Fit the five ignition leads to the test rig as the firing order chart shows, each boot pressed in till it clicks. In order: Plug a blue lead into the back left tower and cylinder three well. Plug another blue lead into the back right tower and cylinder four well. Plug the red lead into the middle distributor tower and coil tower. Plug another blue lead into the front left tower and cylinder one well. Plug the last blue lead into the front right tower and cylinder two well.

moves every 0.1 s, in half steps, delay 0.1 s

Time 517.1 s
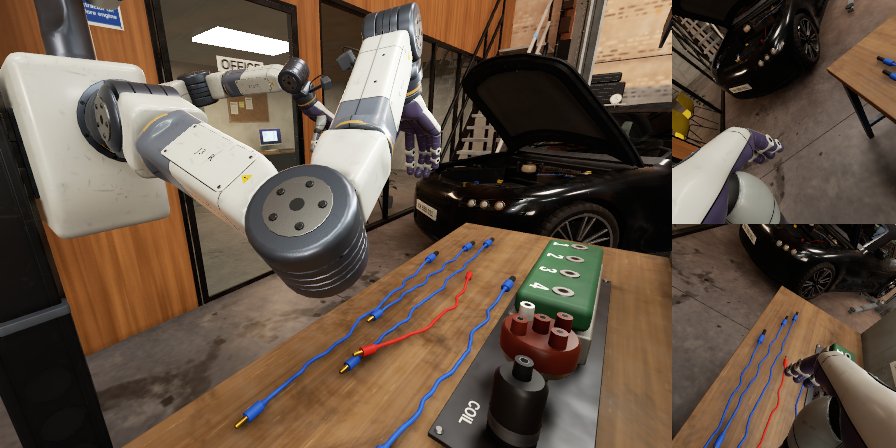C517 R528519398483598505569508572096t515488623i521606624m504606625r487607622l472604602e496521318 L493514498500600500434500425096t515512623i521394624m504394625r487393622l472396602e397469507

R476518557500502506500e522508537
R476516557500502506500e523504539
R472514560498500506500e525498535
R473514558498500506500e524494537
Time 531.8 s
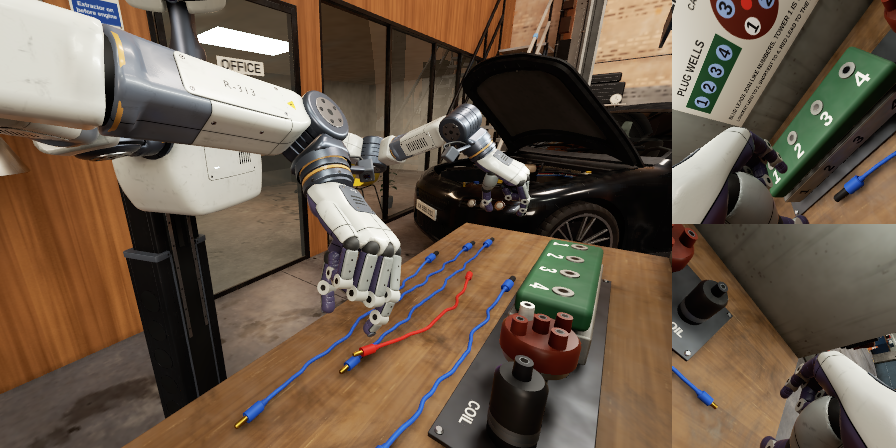C517 R504548324477594475573500432027t515516624i515573625m506543575r490540566l478539560e438484294 L598548426523594526426499567031t515487625i515425626m506457574r490460567l479461560e529520499

R513560499487500512500t500499500i500496500 L508562497514500486500t500491500i500505500
R514560497486500514500t501509498i502485497m500500498r500500498l501500498 L508562497513500488500t500501499i500503499
R514560497486500514500t500503499i500497499m500501500r499500500l501500500 L508560497513500488500t500493499i501511498m500500499r500500498l500500499
R515560500487500512500t501515497i501489497m500500498r500500499l500500499 L508562497514500486500t500495500i500501500m500499500r500500499l500500499
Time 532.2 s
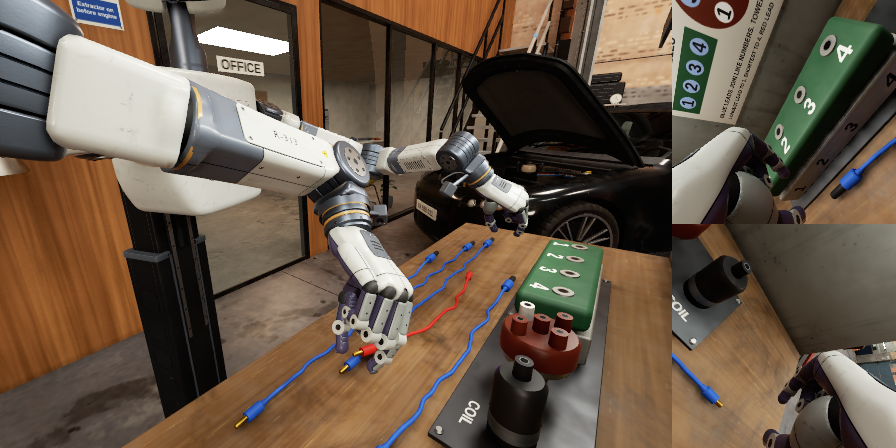C517 R507560323468588466573500432014t516524624i516563624m506543573r490540565l479539559e449488298 L600560425531588535426499567021t515481624i515432625m506457574r490460566l479461560e527525497

R515562500487500512500t499500501i498506502m500500501r500500501l500500501e549526528 L508562497514500486500t501490498i501508498m500500499r500500499
R514562497485500511500t500505499i500496499m500500499r500500499l500500499e552526533 L508562497514498486500t500499500i499495501m500500501r500500501l500500501e494520483
R514560497484500513500t499494502i499507502m500500501r500500501l500500501 L508560497514498486500
R513552499487500512500 L506552496513500488500
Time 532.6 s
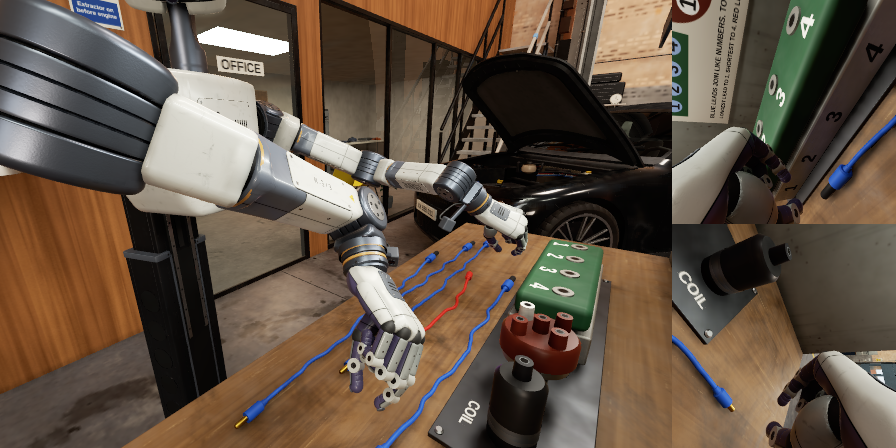C517 R509573322460581458573500431008t515530623i516562624m506543573r490540565l479539559e459494304 L602573425539581544425500566012t516473624i516435625m506457574r490460566l479461559e526531494

R511544500487500512500i499506501 L503544497513500488500
R509530499489500511500 L503528499511500489500
R506520500490500509500 L503518499510500491500
R504516500493500506500 L504512500507500492500
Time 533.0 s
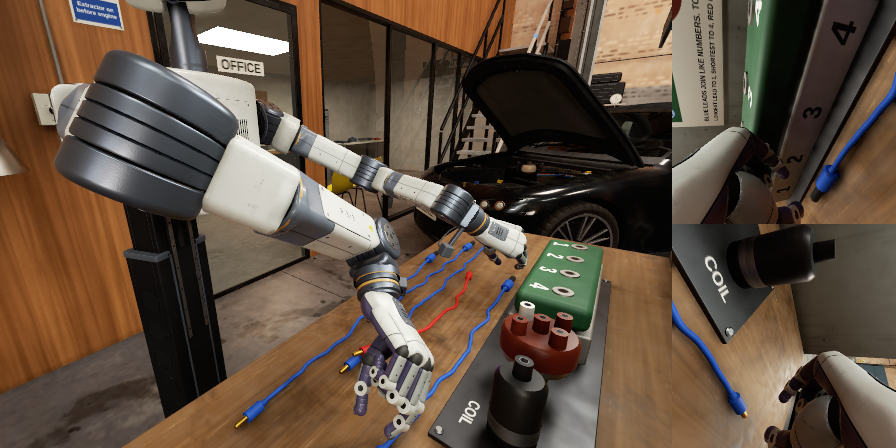C517 R511581322453574451573500431016t515525625i515568625m506543574r490540566l478539560e467500311 L603580425545574551425500566016t515475624i515432626m506456574r490460566l479461560e525534490

R504514500494500504500 L503510499504500495500
hold
L500502500
hold
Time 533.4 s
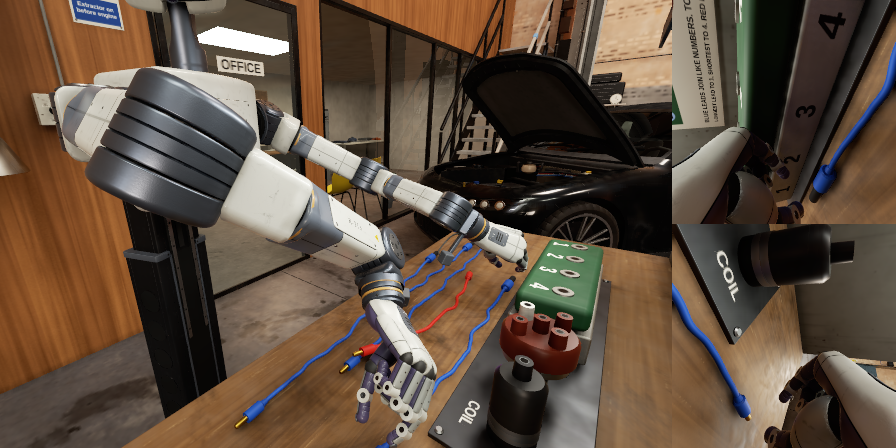C517 R512583322451570449572500431017t515525625i515569625m506543574r490540566l478539560e470502313 L603582425547571553425500566016t515475624i515432626m506456574r490460566l479461560e524535488

L500500500
hold
R502510501 L500510500
R501528503500502500500 L498530499500502500500
R500542504 L496544499502504501500
R499544502e506524511 L498548499
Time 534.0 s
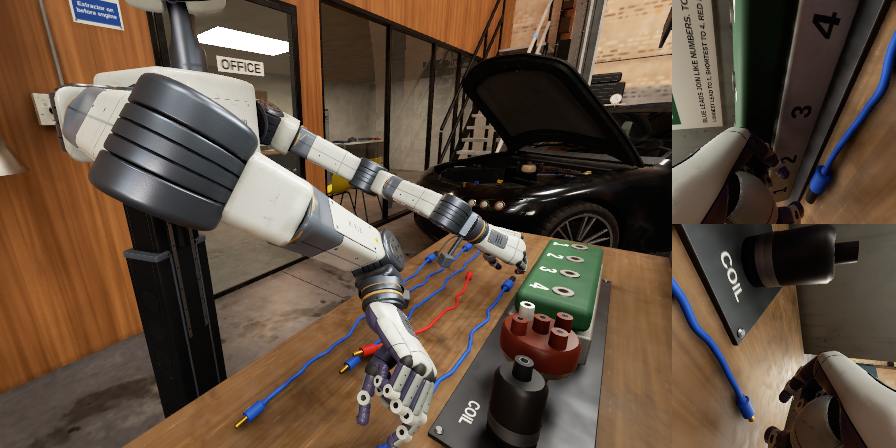C517 R512585322451571449572500431017t515525625i515569625m506543574r490540566l478539560e470504314 L603585425547571552425500567016t515475624i515432626m506456575r490460566l479461560e524536488

R500538500e506520511 L499542497
R500530500e505514508 L498530499
R500522500 L500516500
R498516499 L499510502
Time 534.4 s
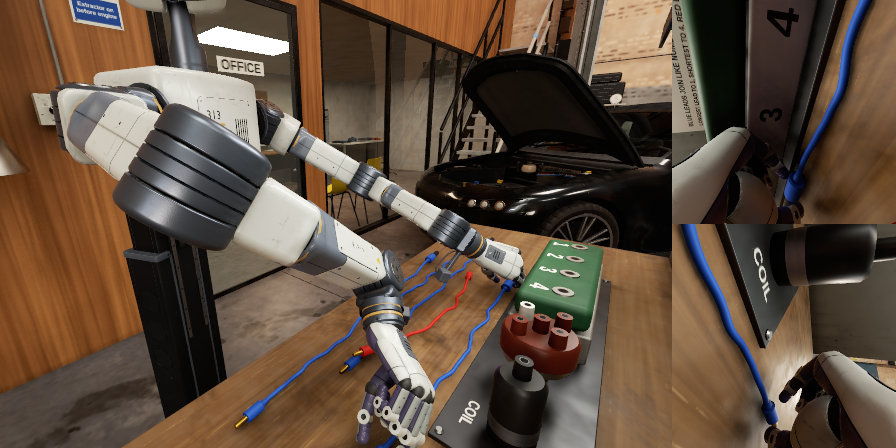C517 R512593322451570449572500430017t515525625i515569625m506543574r490540566l478539560e471508316 L603593424547571552426499568016t515475624i515432626m506456575r490460566l479461560e522539486

R500510500
hold
R500502500
hold
Rt501500499
hold
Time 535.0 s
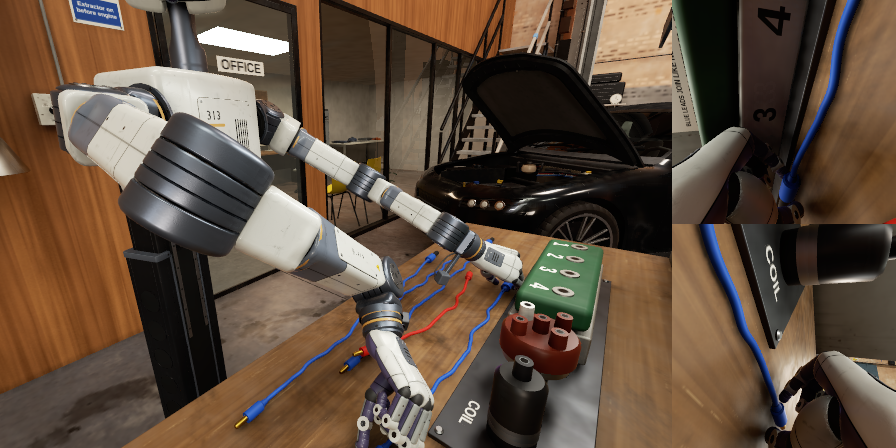C517 R512595322451571449572500430017t514525624i515569625m506543574r490540566l478539560e472510317 L603594425548571552426500568016t515475624i515432626m506456575r490460566l479461560e522540486

R500504500t502501499
Rt502501500 Li500500499
R500504500i501499500
Rt501506499i501493498m500500499r500500499l501500499
Rt502513498i502487497m500500497r500500497l501500497
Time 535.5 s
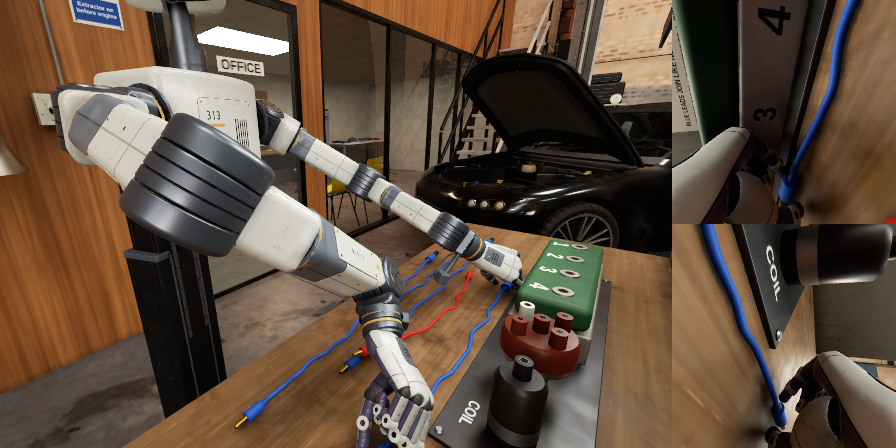C517 R512595322451570449572500430017t514525624i515569625m506543574r490540566l478539560e472510317 L603594425548571552426500568016t515475624i515432625m506456575r490460566l479461560e522540486

Rt502514497i502485496
R500504500t502509498i502491498m500500497r500500497l501500497
Rm500500497r500500497
R497504497t502511497i502488497m500500497r500500497l500500498 L503502499
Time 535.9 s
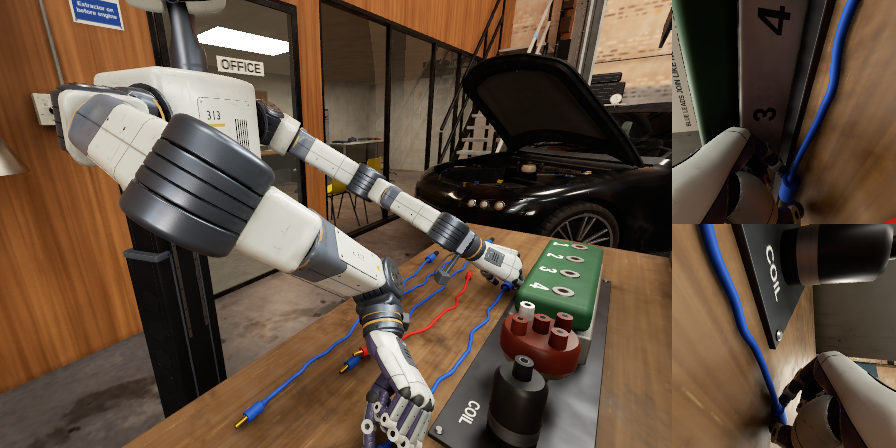C517 R512595322451570449572499430003t515534623i516560623m506543570r490540562l479539556e472510317 L603594425548571552426500568016t515475624i515432625m506456575r490460566l479461560e522540486

R496502494502500501500m500500497r500500497l500500498 L504504500t500498500
R495502492t502520493i503480492m500500497r500500497l500500498 L504504500t500496500i500503500
Rt503523491i504478490m500500497l500501498 Lt500496500i500502501
Rt503526489i505476489m500500497r500501498l500501498 L500500500t500496500i500502501
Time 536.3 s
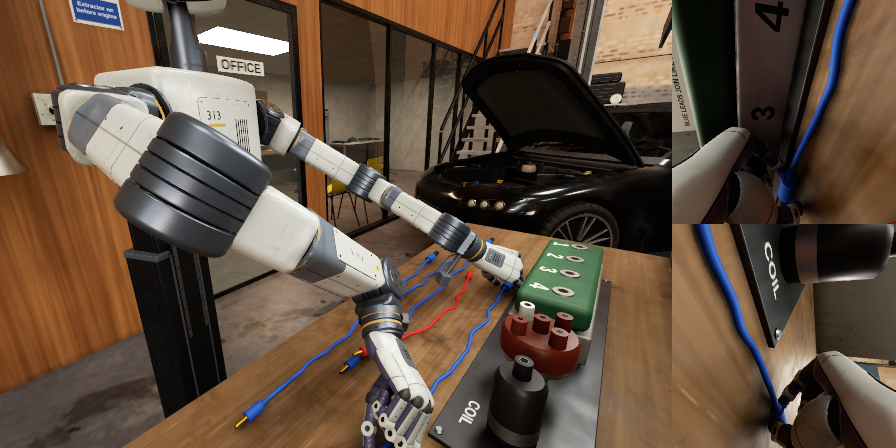C517 R512595321451571449572500430002t515534623i516559624m507543566r490540559l479539553e471510316 L604595425547571552426499568012t515472624i515433625m506456574r490460566l479461560e522540485

Rm500501498 L500500500t499496500i500504500
Rm500501498l500501499 Li500506500
Ri505475489m500501499r499501499l500501499 Lt500497500
Lt501494498i501507498m500500499r500500499l500500499
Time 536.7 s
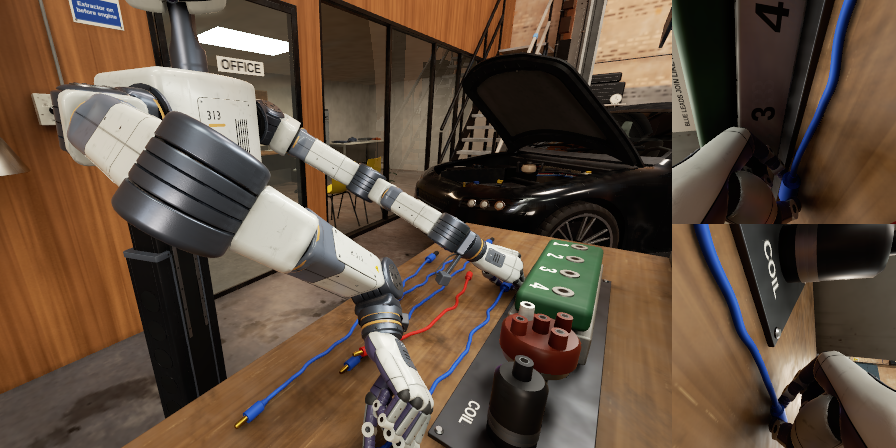C517 R512595321451571449572500430002t515534623i516559624m507544563r490541557l478541552e471510316 L604595425548571552426500568008t515469624i515436626m506457574r490460566l479461560e522540485

Lt502482494i503517493m500500497r500500497l500500497
Rr500502499 Lt503472488i505527487l501500497
Lt503471487i505527487m500500497r500500497
Lm500500497r500500497l501499497
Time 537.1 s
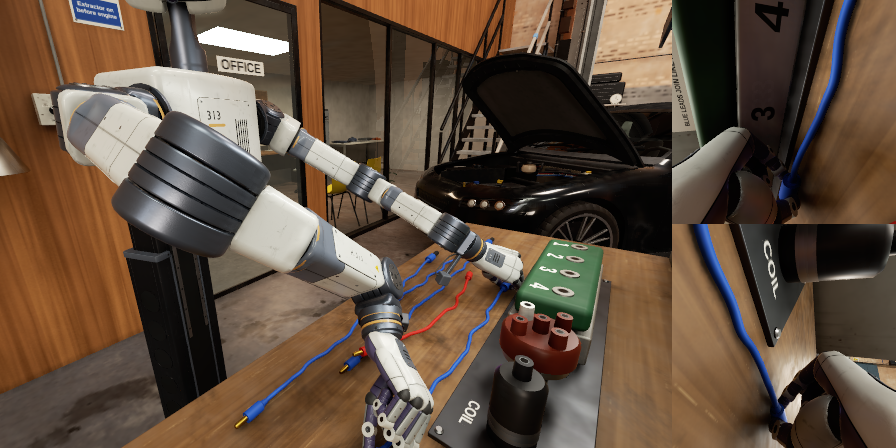C517 R512595321451571449572500430002t515534623i516558624m507545563r490542556l478541551e471510316 L604595425547571552426500568003t515466623i517440624m506456572r491460564l479461557e522540485

Lt504474489m500500497
Lm500500497r500500497l500500498
Lm500500497r500500497l500500498
hold
R498496499 L500492500m500500497r499499498l500499498
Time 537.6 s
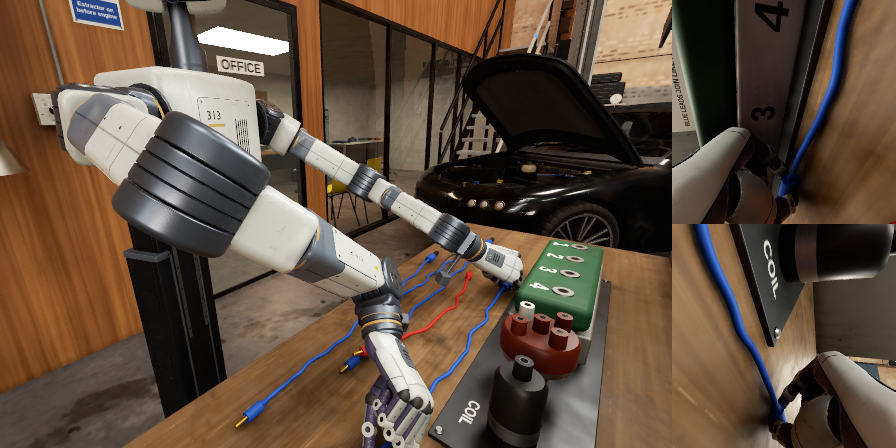C517 R512595321451571449572500430002t515534623i516558624m507545563r490543556l478541551e471510316 L604595425547571552426500568000t515464623i517440624m506456567r491460560l479460554e522540485

R498474499501502498500 L500470500498500499500
R500450500504504495500t503521492i504480491 L499444502495496502500e512476518
R498432506511510487500t502513496i502487495m500501499r500501499l500501499 L498426510487488510500t505476489m500499498r500499499l500499499e515468521
R494428510518516481500t502510497i500490496 L495420517480482518500e514468525
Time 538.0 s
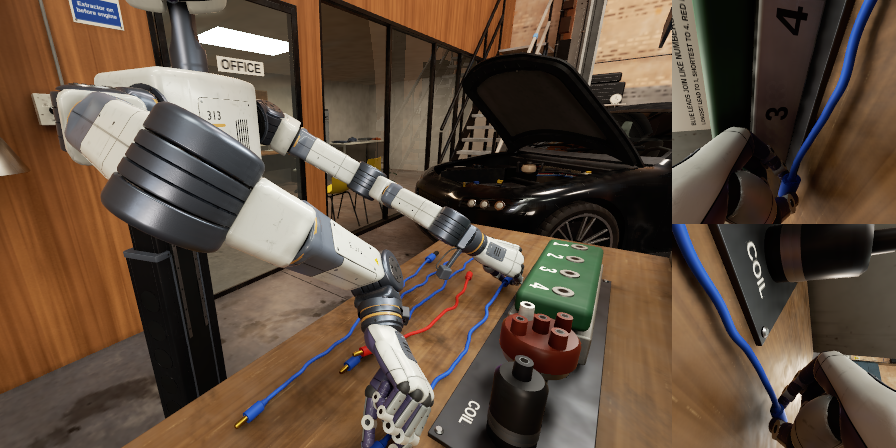C517 R511591321451572451571500430002t515534623i517559624m507545563r490543556l478541551e470507314 L603589425547572552426500567000t515464623i517440624m506456565r490459558l479459552e523538487

R493432519522518476500 L494426526474478522500e510472530
R495438524523518475500t503513496i501488496 L495432528470478521500r500499499e509474531
R498440527522518472500t503511497i502490497 L497436531470476521500
R499440530520520471500 L497436531471478519500
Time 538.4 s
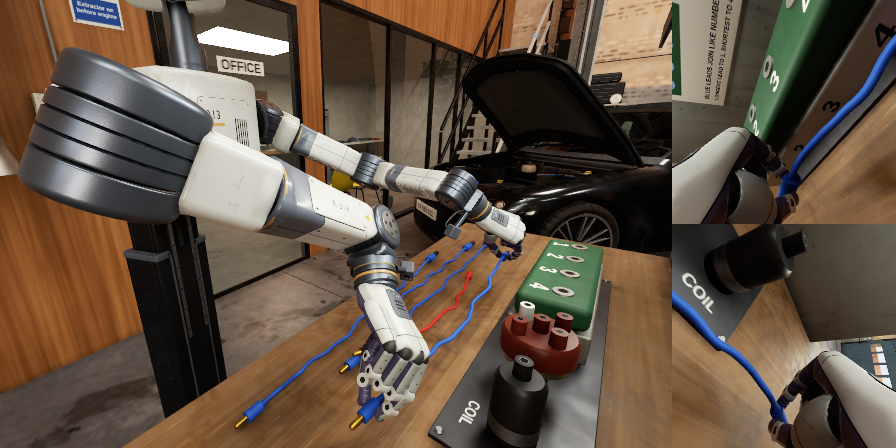C517 R511577325459585467562500422004t514533623i516559624m507546562r490544555l478542550e462499307 L602575429530585543417500556001t515464623i517440624m506455563r490458557l478458551e525532493

R501440530520518471500r500500501l500500501e473478481 L495434530469478518500
R503442531520518471500i501489496e477476482 L495436528468480515500
R511442528518516471500t501511497 L499436523468480515500
R516444525519516469500t501510497i501490496 L507440516466480515500
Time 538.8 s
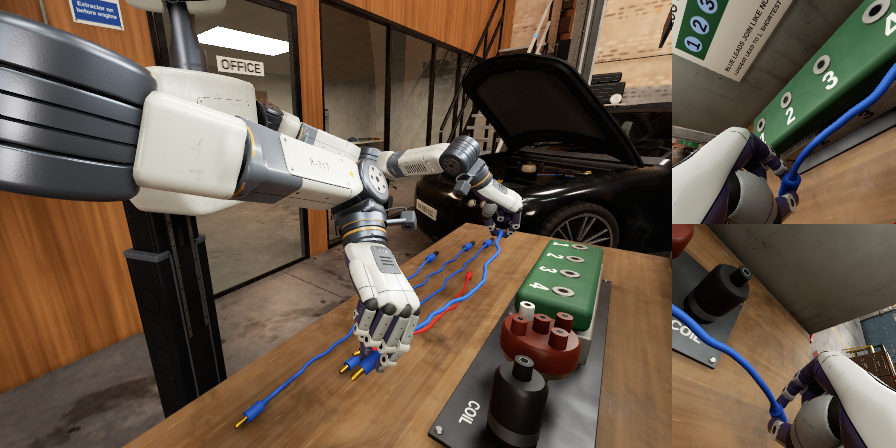C517 R511565332475596485552500414004t515534623i516559625m507546562r490544556l478542551e456495302 L600562434513595527410501543001t515464623i517440624m506455563r490458556l478458551e525528500

R524452520517516468500 L513448510466482515500
R530462516517516468500 L517458505465484512500t506476489r500499499
R535474516515514467500 L519470501465484512500
R537480516516512465500 L520482497463484511500
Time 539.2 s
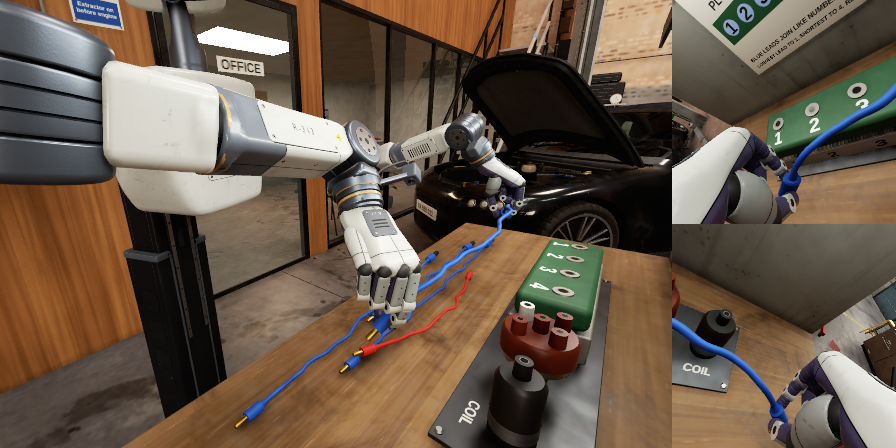C517 R517555337496600498541500409004t515533624i516559624m507546562r490544556l478542551e453493300 L602551436502600504405500530001t516464623i517440624m506455563r490458556l478458551e526526502

R539484515515510463500 L522486494462486509500
R547486512513510462500e496508500 L522488487462488509500
R565488510513510462500e510508506 L524488473460490508500e498506493
R583488513513508462500e525512514 L526490456461490506500e502510477
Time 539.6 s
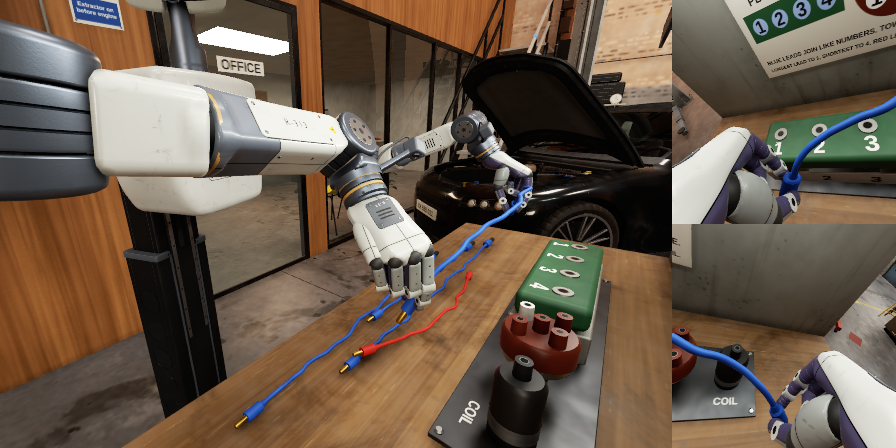C517 R526551341522597508534500406004t515533624i516559624m507546562r490544556l478542551e452495300 L606547434495597477402500521001t517464623i517440624m506455563r490457556l478458551e525527502

R597488521512508464500t502511497i502490497e538516523 L522488444461492506500
R606488526512506464500t502514495i502486495 L514490432463494507500
R608490531510506463500t502518494i503483494 L507490428464494505500
R607494533509504465500t503520492i504480492 L502496423466494504500
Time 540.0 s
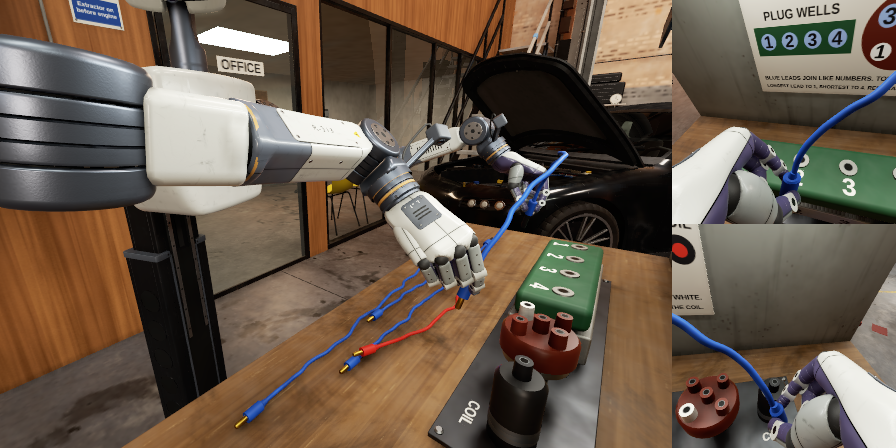C517 R546549345546587514528500404004t515534623i516559624m507546562r490544556l478542551e459498304 L610544422492587451401500515001t517464623i517440624m506455563r490457556l478458551e526529496

R607502533509504467500t503523491i504478490e555528547 L500502418466494504500
R608510525507504471500t503526489i503475488e553526551 L504512413471496504500
R600520507504504480500t504525489i501474487e551522552 L513522413482496502500
R585528492t506527488i502473486 L522528423
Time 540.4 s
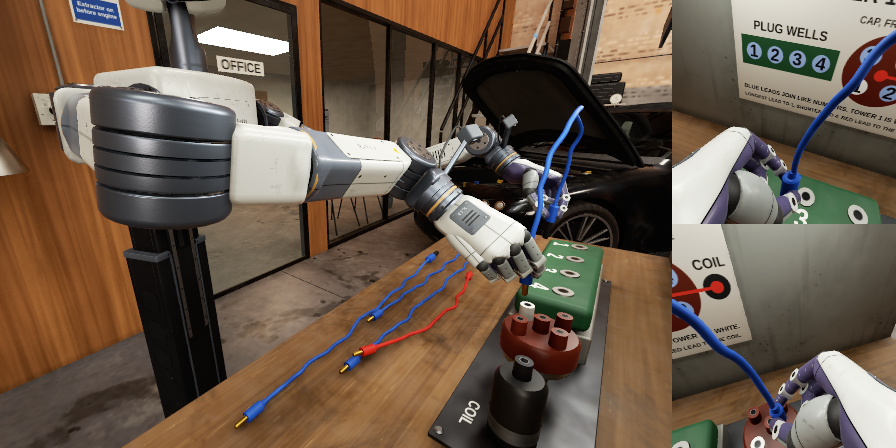C517 R569548352565574517525500403002t513535623i519558625m507546562r490544556l478542551e470504313 L611544404492573432401499512001t518464623i517440624m506455563r490457556l478458551e525534486

R556536483t508527488i504473487 L523534447498498499500
R527534485 L517534474
R508522490 L508520495
Rt506523491i503477490 L502506501
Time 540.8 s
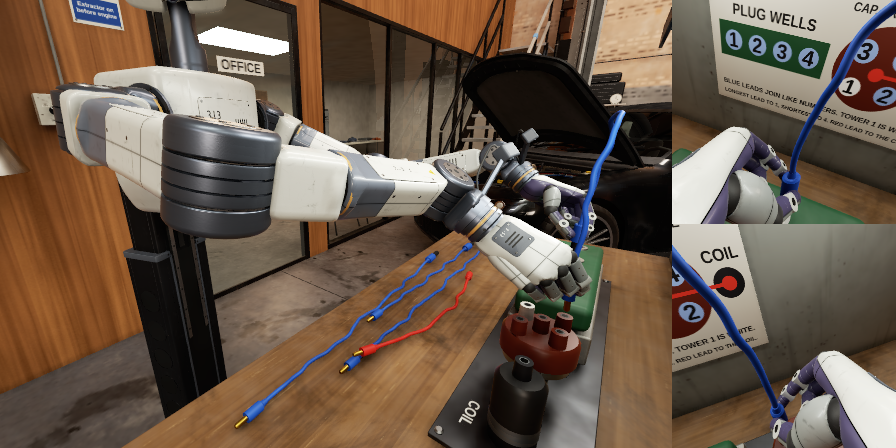C517 R582555349568571517524500403002t514535623i517559625m507546562r490544556l478542551e475508320 L615551392492571430401499511001t518464623i517440624m506455563r490457556l478458551e526532475

Rt504514495i502485494r500500499l501500499
Rt503511497i500488496
R500500500
hold
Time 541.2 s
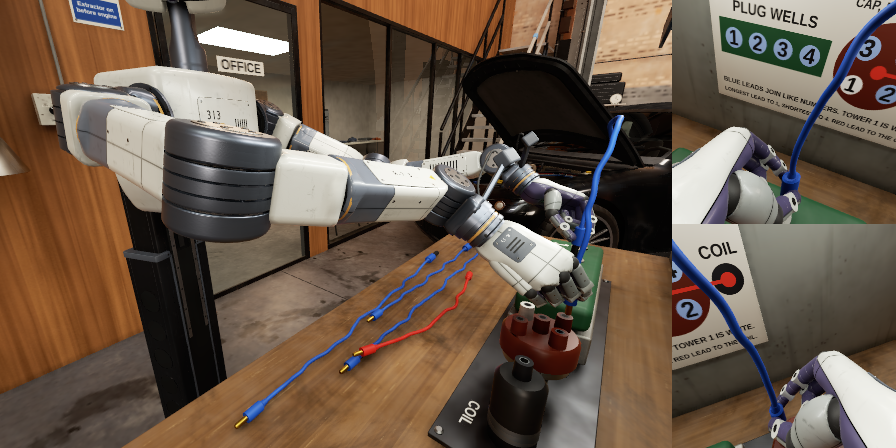C517 R582556349568571517525500403004t515534624i517559625m507546562r490543555l478542550e475509320 L615551393493571430401500510001t518464623i517440624m506455563r490457556l478458551e526532474

Lt502476489i504526488
hold
hold
hold
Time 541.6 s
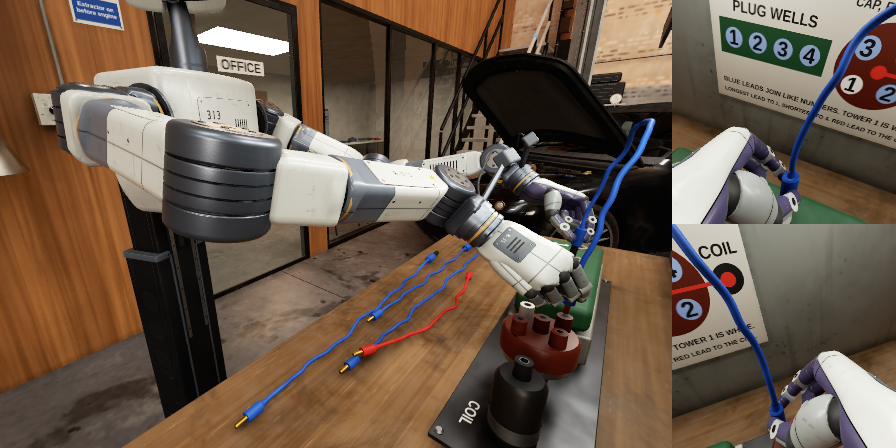C517 R582556349568571517524500403004t516534624i516559625m507546562r490543555l478542550e475509320 L615552393493571430401500510001t518464623i516440624m507455563r490457556l478458551e526532474

hold
hold
hold
hold
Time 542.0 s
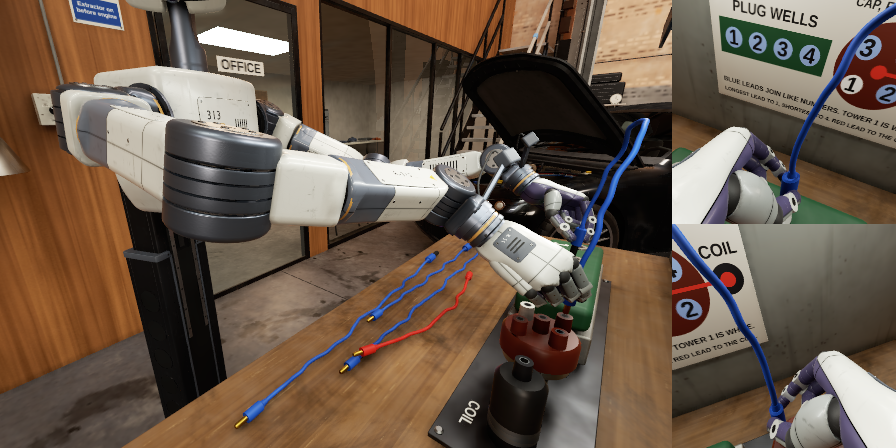C517 R582556349568571517524500403004t516534624i516559625m507546562r490543555l478542550e475509320 L615552393493571430401500510001t518464623i516440624m507455563r490457556l478458551e526532474

hold
hold
hold
hold
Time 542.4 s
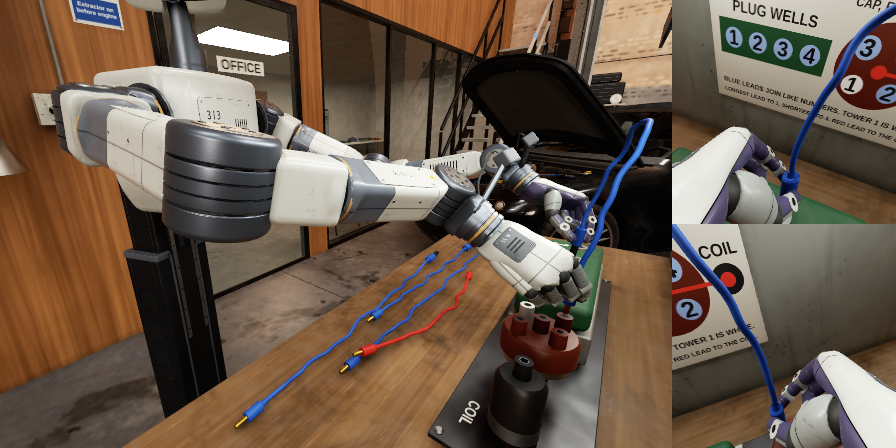C517 R582556349568571517524500403004t516534624i516559625m507546562r490543555l478542550e475509320 L615552393493571430401500510001t518464623i516440624m507455563r490457556l478458551e526532474

Lt501476490
Rt500512496l500500501 L500500500501500498500
R497498501498500499500 L500502500501500496500
R497498501496500499500 L499504502502500494500
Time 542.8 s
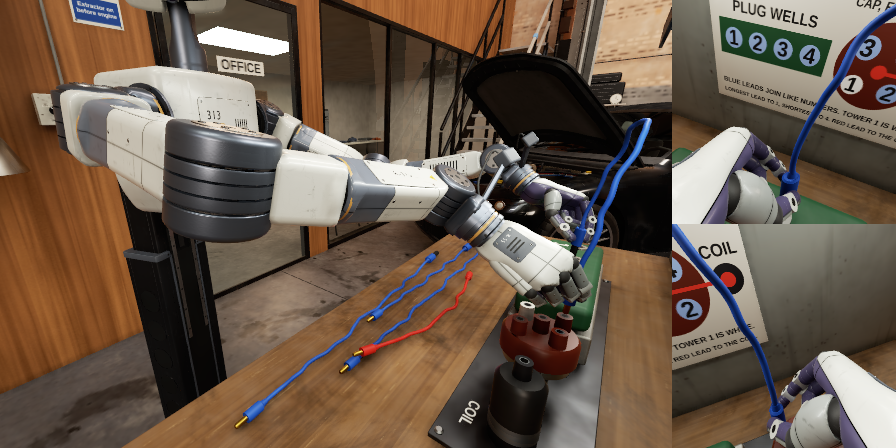C517 R582556349568571517524500403004t516534624i516559625m507546562r490543555l478542550e475509320 L615551393493571430401500510001t517464623i516441624m507455563r490457556l478458551e526532474

L499506504502500494500
L499504504502500494500
L499502502
hold
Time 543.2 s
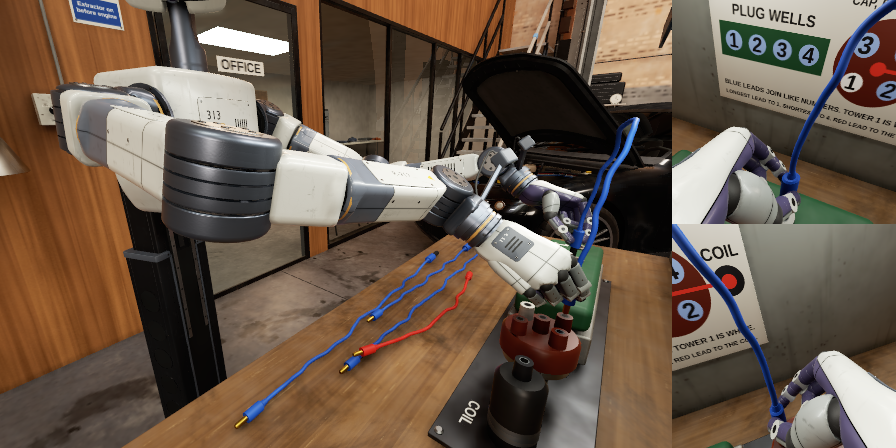C517 R582555349569571516524498403004t515534624i516559625m507546562r490543555l478542551e475509320 L615553393496572431401504510001t517464623i516441624m507455563r490457556l478458551e525534475

hold
L498500499
R499500502 L496498500
hold
